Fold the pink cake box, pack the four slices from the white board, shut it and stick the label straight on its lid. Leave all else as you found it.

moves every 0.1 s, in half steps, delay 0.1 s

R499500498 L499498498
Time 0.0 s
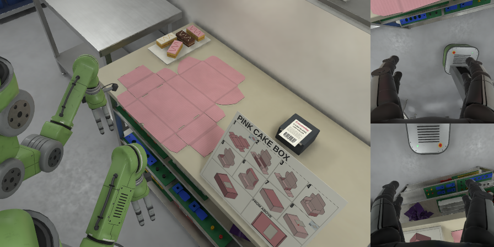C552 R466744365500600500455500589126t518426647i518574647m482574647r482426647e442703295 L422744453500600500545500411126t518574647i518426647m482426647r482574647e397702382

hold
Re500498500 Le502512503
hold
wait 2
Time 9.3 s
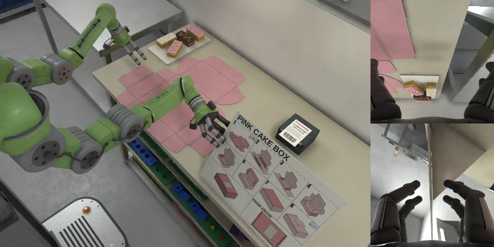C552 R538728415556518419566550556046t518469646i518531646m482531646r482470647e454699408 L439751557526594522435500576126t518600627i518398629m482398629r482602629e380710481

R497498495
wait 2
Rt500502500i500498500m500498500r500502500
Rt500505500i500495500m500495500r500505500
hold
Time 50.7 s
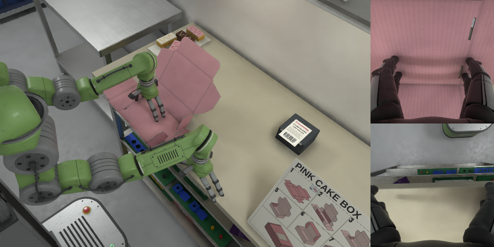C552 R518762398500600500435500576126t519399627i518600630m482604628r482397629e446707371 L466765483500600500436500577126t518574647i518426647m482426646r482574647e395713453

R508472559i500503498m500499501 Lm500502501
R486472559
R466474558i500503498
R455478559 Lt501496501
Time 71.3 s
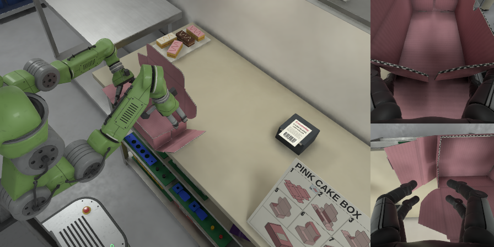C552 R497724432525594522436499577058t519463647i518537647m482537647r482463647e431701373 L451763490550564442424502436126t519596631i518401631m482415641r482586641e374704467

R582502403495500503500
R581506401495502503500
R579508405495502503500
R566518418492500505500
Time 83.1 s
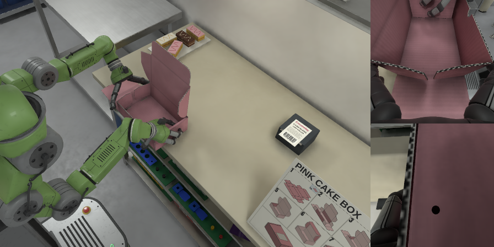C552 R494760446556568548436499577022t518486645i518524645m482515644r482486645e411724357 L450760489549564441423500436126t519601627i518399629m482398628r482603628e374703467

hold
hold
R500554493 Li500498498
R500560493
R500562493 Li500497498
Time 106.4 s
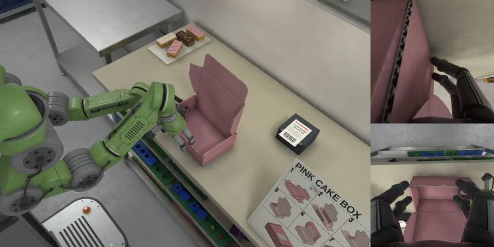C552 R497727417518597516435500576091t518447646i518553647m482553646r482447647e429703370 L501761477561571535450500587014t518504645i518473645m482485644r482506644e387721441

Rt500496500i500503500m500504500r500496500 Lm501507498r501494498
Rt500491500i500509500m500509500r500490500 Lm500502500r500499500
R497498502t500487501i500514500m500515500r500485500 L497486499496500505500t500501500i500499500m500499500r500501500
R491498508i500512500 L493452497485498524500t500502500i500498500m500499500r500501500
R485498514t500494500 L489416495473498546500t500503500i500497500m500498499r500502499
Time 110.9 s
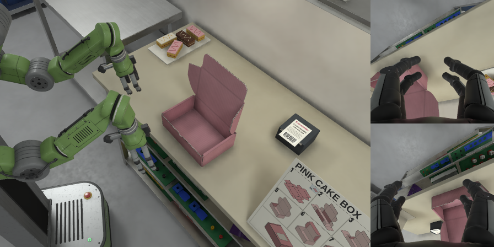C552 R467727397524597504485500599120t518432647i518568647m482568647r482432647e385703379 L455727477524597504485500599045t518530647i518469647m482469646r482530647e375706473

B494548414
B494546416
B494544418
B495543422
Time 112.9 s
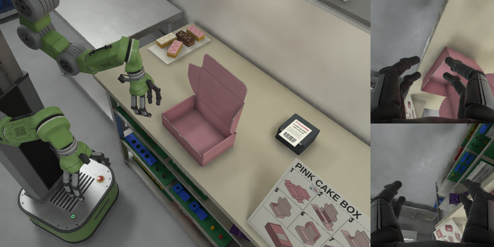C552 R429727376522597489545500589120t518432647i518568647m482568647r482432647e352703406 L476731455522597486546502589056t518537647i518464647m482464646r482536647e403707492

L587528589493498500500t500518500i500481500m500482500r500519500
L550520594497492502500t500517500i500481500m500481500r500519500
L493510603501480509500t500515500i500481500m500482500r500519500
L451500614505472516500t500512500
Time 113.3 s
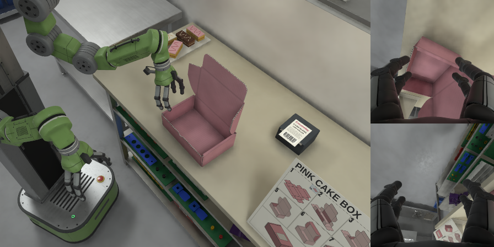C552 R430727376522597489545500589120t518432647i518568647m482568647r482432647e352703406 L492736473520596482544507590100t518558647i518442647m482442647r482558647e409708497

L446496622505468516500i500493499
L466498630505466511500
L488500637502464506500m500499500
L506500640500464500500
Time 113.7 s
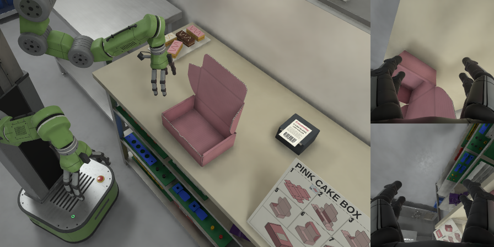C552 R429727376522597489545500589120t518432647i518568647m482568647r482432647e352703406 L483736499515598489521508597119t518568647i518432647m482433647r482568647e403705504

L520500640501466494500
L531500638505466489500
L537498636506466484500
L539498632507466481500
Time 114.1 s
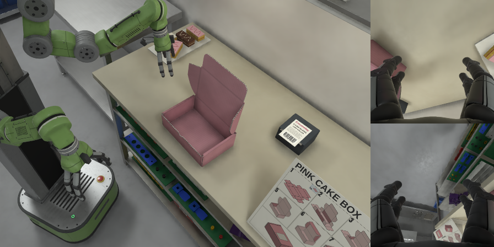C552 R430727376522597489545500589120t518432647i518568647m482568647r482432647e352703406 L488737527521598493498508600120t518568647i518432646m482432647r482568647e407706512

L540498634510466479500
L542498633513466477500
L542498633516466473500
L540496634516466473500
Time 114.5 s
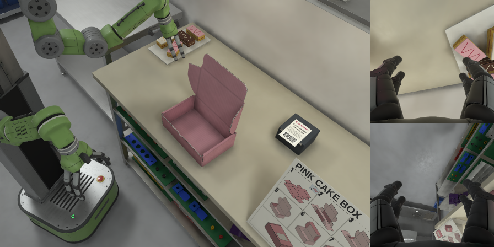C552 R430727376522597489545500589120t518432647i518568647m482568647r482432647e352703406 L497737554534594505475504597120t518568647i518432646m482432647r482568647e412708520

L539496632517466475500
L538496623516468477500
L524498580512478482500
L508496533
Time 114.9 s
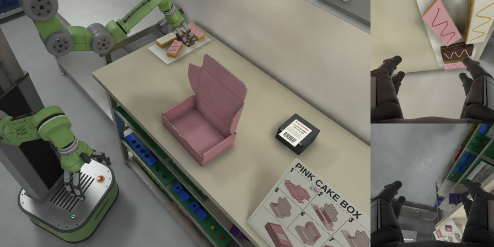C552 R430727376522597489545500589120t518432647i518568647m482568647r482432647e352703406 L505737581545586522455501589120t518568647i518432646m482432647r482568647e416708527

hold
L498494497
hold
hold
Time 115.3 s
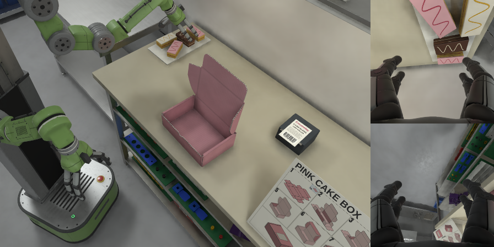C552 R430727376522597489545500589120t518432647i518568647m482568647r482432647e352703406 L506736582547585525453500588120t518568647i518432646m482432647r482568647e415709527

L499500498
L499498496
hold
L498496497
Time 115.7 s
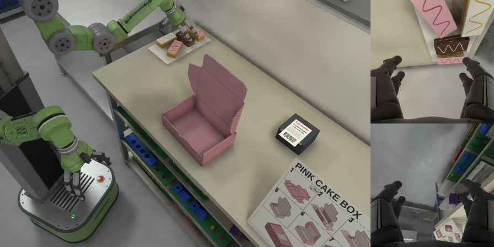C552 R430727376522597489545500589120t518432647i518568647m482568647r482432647e352703406 L506737582547585525453500588120t518568647i518432646m482432647r482568647e415709527

hold
hold
L511498543500488500500
L526498586500478500500
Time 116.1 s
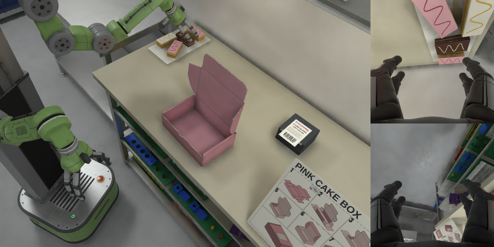C552 R430727376522597489545500589120t518432647i518568647m482568647r482432647e352703406 L506737582547585525453500588120t518568647i518432646m482432647r482568647e417708528

L534496609500472500500
L530498604502472499500
L518496567502482499500
L502494525502492499500
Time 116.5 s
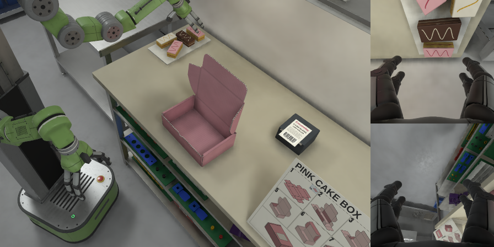C552 R430727376522597489545500589120t518432647i518568647m482568647r482432647e352703406 L513737603541585533437500578120t518568647i518432646m482432647r482568647e426699538

L496494501
hold
L499504498
L505542508
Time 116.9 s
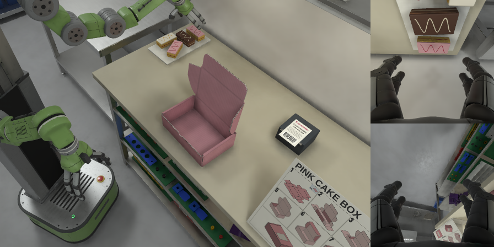C552 R429727376522597489545500589120t518432647i518568647m482568647r482432647e352703406 L513736604541585534436500577120t518568647i518432646m482432647r482568647e427699538

L514580517500498500500
L515592519
L512580514
L505564508
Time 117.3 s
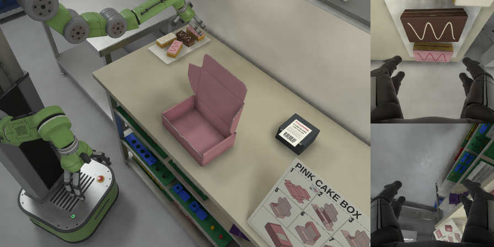C552 R430727376522597489545500589120t518432647i518568647m482568647r482432647e352703406 L516752608540585534435500576120t518568647i518432646m482432647r482568647e429700540

L503550505
Re502498499 L501530502e505508504
hold
hold
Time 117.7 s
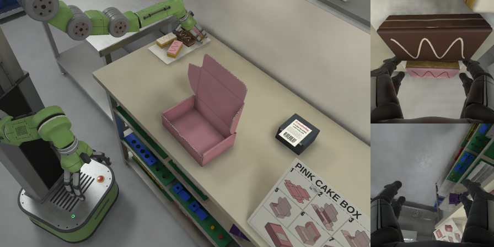C552 R430727376522597489545500589120t518432647i518568647m482568647r482432647e352703406 L517761609540585534435500576120t518568647i518432646m482432647r482568647e430701541

hold
Lt500497500i500504501m500502500r500498500
Lt500495500i500506501m500505500r500496500
Li500506500r500496500
Lm500504500r500496500
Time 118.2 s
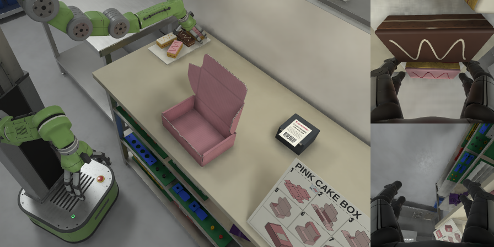C552 R430727376522597489545500589120t518432647i518568647m482568647r482432647e352703406 L517761609540585534435500576114t518565647i518435647m482435647r482566647e430701541

Lt500498500i500504500m500504500r500496500
Li500505500m500504500r500496500
Lt500497500i500506501m500504500r500496500
Lt500497500m500504500r500496500
Lt500496500i500506501m500504500r500496500
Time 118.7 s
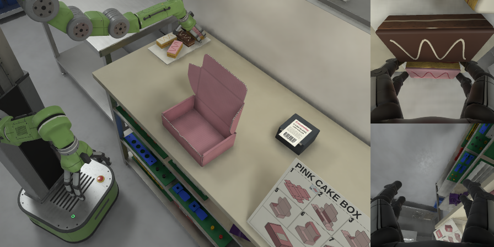C552 R430727376522597489545500589120t518432647i518568647m482568647r482432647e352703406 L517761609541585534435500576105t518561647i518440647m482442647r482559647e430701541

Lt500497500i500505500m500504500r500496500
Lt500497500m500504500r500501500
Lt500497500i500505500m500499500
Lt500500499i500505500m500499500
Lt500501500i500506500
hold
Lt500497500i500504500m500503500r500498500
Lt500492501i500509501m500509501r500492501
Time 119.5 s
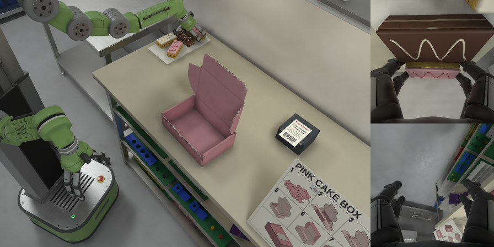C552 R430727376522597489545500589120t518432647i518568647m482568647r482432647e352703406 L517761609541585534435500576098t518558646i518445646m482444647r482559647e430701541

Lt500489501i500514501m500514501r500486501
Li500515501r500488501
Li500515501
hold
Li500514501
L497494499
L498478501
L499454503
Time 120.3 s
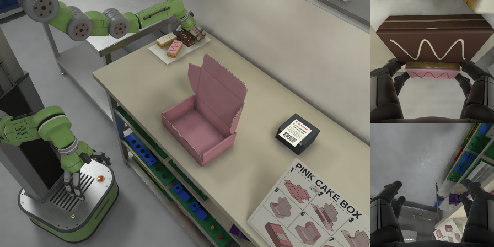C552 R430727376522597489545500589120t518432647i518568647m482568647r482432647e352703406 L517760609540585534435500576095t518557647i518446646m482445647r482556647e430701541

L498422501
L495404492500502500500
L484412465500508500500
L473432434500516500500
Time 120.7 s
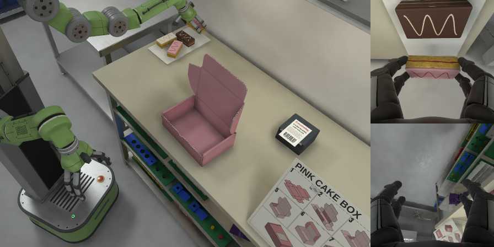C552 R430727376522597489545500589120t518432647i518568647m482568647r482432647e352703406 L516743607541585534437500578095t518557647i518446646m482445647r482557647e428699540

L463456404500524500500
L457468387498528501500
L455482377497530502500
L454490375496532505500
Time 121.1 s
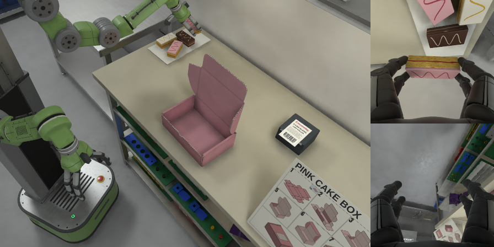C552 R430727376522597489545500589120t518432647i518568647m482568647r482432647e352703406 L509737585547585526452500588095t518557647i518446646m482445647r482557647e418708529

L454496375496532505500
L455498377496532508500
L455500377492532513500
L456498375489532519500
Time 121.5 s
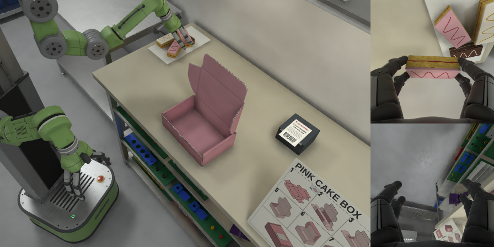C552 R430727376522597489545500589120t518432647i518568647m482568647r482432647e352703406 L500736559546588513472500596095t518557647i518446646m482445647r482557647e408712518

L456498375488532522500
L456498375489532524500
L455498374491532523500
L455498374492532520500
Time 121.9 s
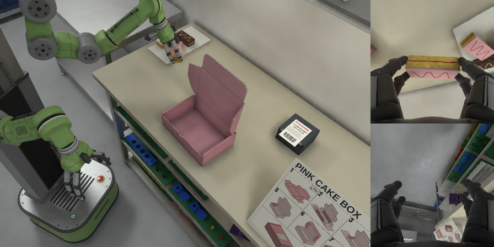C552 R430727376522597489545500589120t518432647i518568647m482568647r482432647e352703406 L491736534534594499493503600095t518557647i518446646m482445647r482557647e404710511

L460498373494532516500
L466498372495532515500
L476498370497532509500
L491500370498532504500
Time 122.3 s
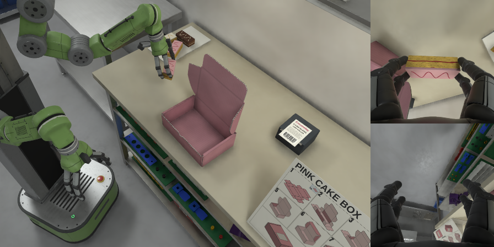C552 R430727376522597489545500589120t518432647i518568647m482568647r482432647e352703406 L484736508525597491515505599095t518557647i518446646m482445647r482557647e400708505

L508500370497532499500
L522500373497532495500
L538500377496534486500
L552500382494534480500
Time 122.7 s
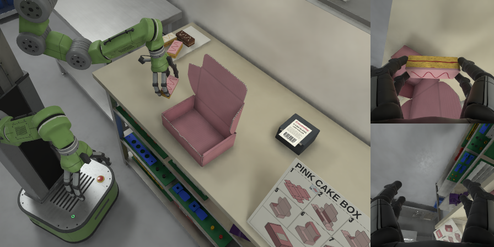C552 R430727376522597489545500589120t518432647i518568647m482568647r482432647e352703406 L489736482525596485537505593095t518557647i518446646m482445647r482557647e403708499

L561498386492532477500
L568498388489532476500
L570500392488532474500
L573498392488530474500
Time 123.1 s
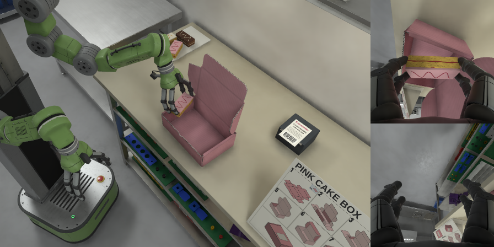C552 R430727376522597489545500589120t518432647i518568647m482568647r482432647e352703407 L503737459535590473557503582095t518557647i518446646m482445647r482557647e412710493

L573498392491530479500
L574496391494530487500
L574498391496532493500
L570496399497530495500
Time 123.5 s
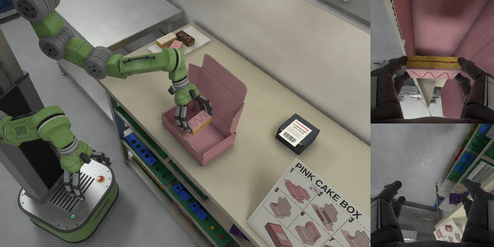C552 R430727376522597489545500589120t518432647i518568647m482568647r482432647e352703407 L519737437535585461574501568095t518557647i518446646m482445647r482557647e427704485

L544496435498518497500
L515494476
L496496498
hold
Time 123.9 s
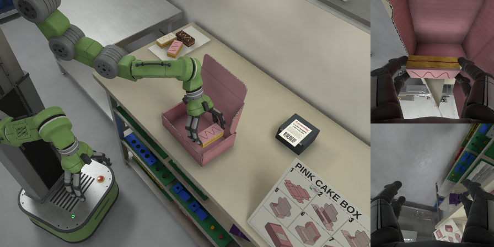C552 R430727376522597489545500589120t518432647i518568647m482568647r482432647e352703407 L525736428532585458579500562095t518557647i518446646m482445647r482557647e433700481

hold
hold
L518526510
L529550519
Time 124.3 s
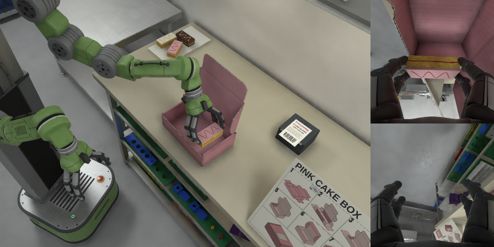C552 R429727376522597489545500589120t518432647i518568647m482568647r482432647e352703407 L526738429533585458579500562095t518557647i518446646m482445647r482557647e434700481

L524570518
L509572511
L498572504
L494566502
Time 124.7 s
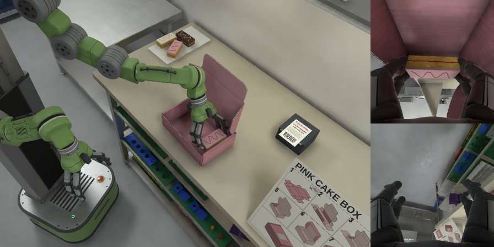C552 R430727376522597489545500589120t518432647i518568647m482568647r482432647e352703407 L529753431532585458579500561095t518557647i518446646m482445647r482557647e435702482

L496554501
L498540501
L498520501
hold
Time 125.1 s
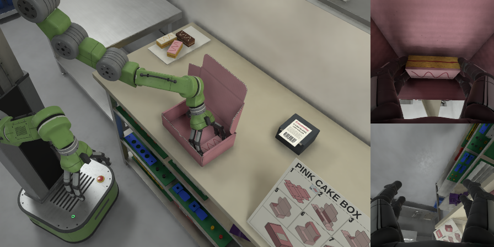C552 R430727376522597489545500589120t518432647i518568647m482568647r482432647e352703407 L529762431532585458579500562095t518557647i518446646m482445647r482557647e435704482

hold
hold
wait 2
L496496501
hold
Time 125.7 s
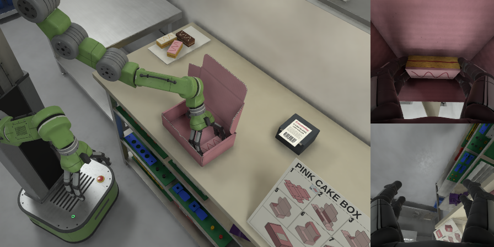C552 R430727376522597489545500589120t518432647i518568647m482568647r482432647e352703407 L529762431533585458579500562095t518557647i518446646m482445647r482557647e435705482

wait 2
Lt500495501i500507501m500506501r500495501
Lt499500500i500500501m500500501r500500501
L498498501t500501500i500499500m500499500r500501500
Lt500502500i500499500m500499500r500501500
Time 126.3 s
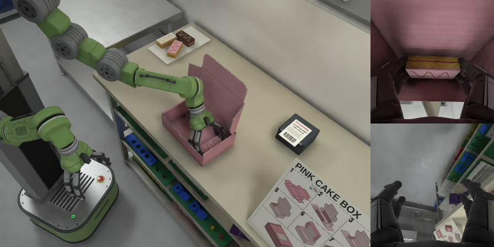C552 R430727376522597489545500589120t518432647i518568647m482568647r482432647e352703407 L529762431533585458579500562097t518558647i518445647m482444647r482558647e435705483

Lt500502500i500498500m500498500r500502500
Lt500503500i500497500m500497500r500503500
Lt500506500i500491500m500493500r500507500
Lt500505500r500505500
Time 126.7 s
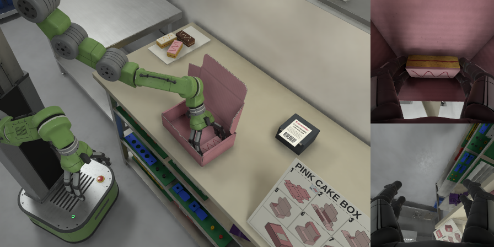C552 R430727376522597489545500589120t518432647i518568647m482568647r482432647e352703407 L529761431533585458579500562105t518562647i518441647m482440647r482561647e435705483

Lt500503500i500495500
hold
Lm500499499r500500499
hold
L497478499
L497442499
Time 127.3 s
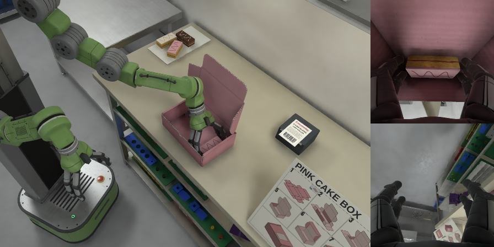C552 R430727376522597489545500589120t518432647i518568647m482568647r482432647e352703407 L529761432533585458579500562113t518565647i518436647m482436647r482564647e435705483

L494410499
L491402497
L477410501501498502500
L453426512499492503500
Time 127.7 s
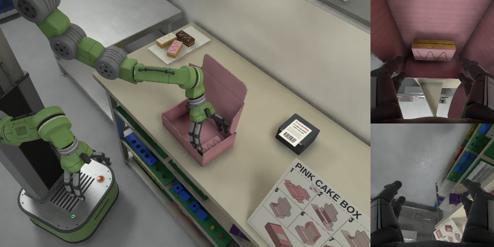C552 R430727376522597489545500589120t518432647i518568647m482568647r482432647e352703407 L528744431533584458579500562113t518565647i518436647m482436646r482564646e434701482

L432452542496482505500
L420478582496470508500
L417494610496464512500
L415498618498462518500
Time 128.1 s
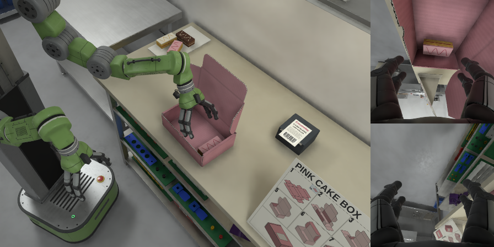C552 R430727376522597489545500589120t518432647i518568647m482568647r482432647e352703407 L514736442537585462568503573113t518565647i518436647m482436646r482564646e419708490

L418500619502462525500
L419502618504462528500
L418502616505462533500
L418500616506462534500
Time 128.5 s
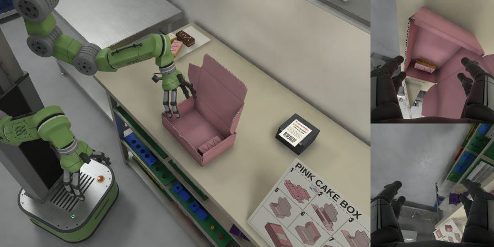C552 R430727376522597489545500589120t518432647i518568647m482568647r482432647e352703406 L498736466533590471545512589113t518565647i518436647m482436646r482564646e406709497

L430498623505462530500
L450500631502462521500
L469502638499460513500
L484502642500460507500
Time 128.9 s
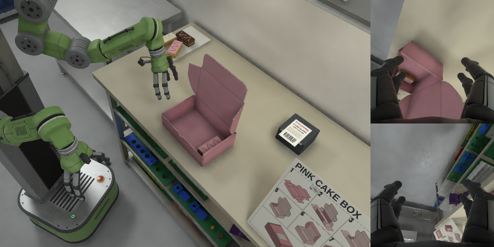C552 R429727376522597489545500589120t518432647i518568647m482568647r482432647e352703406 L485736492524595480517517597113t518565647i518436647m482436646r482564646e399706503

L499502644501462502500e504502528
Re502500499 L511500644502462499500e518506531
L520500643503462498500
L524498642506460498500
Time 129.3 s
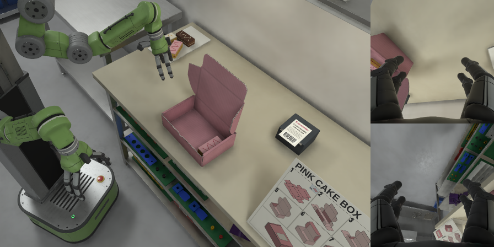C552 R430727376522597489545500589120t518432647i518568647m482568647r482432647e352703406 L486736521527595486490517598113t518565647i518436647m482436646r482564646e402706510

L529500642507462500500
L530500641508462502500
L530498641509462503500
L532498639509462506500
